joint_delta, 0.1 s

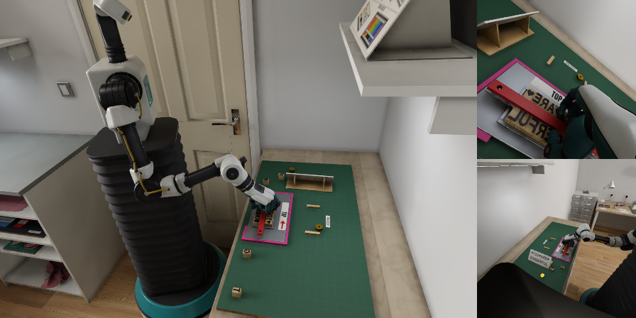R joints 2 15 104 4 -70 24, 459 -330 41, 2 5 -100, 95 -31 0, 16, tips 17 25 107, 17 69 108, 6 44 71, -10 41 63, -21 39 57. Torso joints 459. Base. Camera 332 -1161 789, 5 85 -52, 99 -11 -9

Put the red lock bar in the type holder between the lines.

R500500500500500500501t500500500i500500500m500500503r500500502l500500502 B500500500
